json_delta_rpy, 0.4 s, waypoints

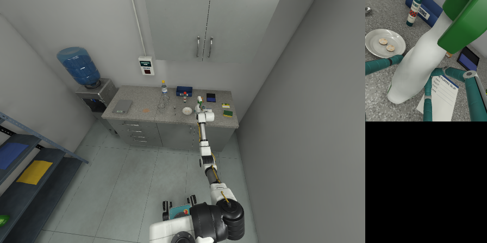R 908 -352 964, 82 -2 -57, 0 -100 4, 40, tips 0 -57 198, 5 9 196, -8 9 197. Base. Head -10 52. Camera 71 -21 1904, 60 -10 -79, -17 -99 0

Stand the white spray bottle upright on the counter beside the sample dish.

{"arm": {"position": {"x": -0.4, "y": 0.4, "z": -0.7}, "rotation": {"roll": 0.2, "pitch": 0.1, "yaw": 0.0}, "grip": 0.46, "thumb": {"thumb_x": 0.0, "thumb_y": -12.7, "thumb_z": 1.1}, "index": {"index_x": 33.7, "index_y": 13.3, "index_z": 2.2}, "middle": {"middle_x": -30.2, "middle_y": 13.2, "middle_z": 2.1}}, "base": {"forward": 0.0, "left": -0.1, "turn_left": 0.0}, "head": {"pan": 0.1, "tilt": 0.0}}
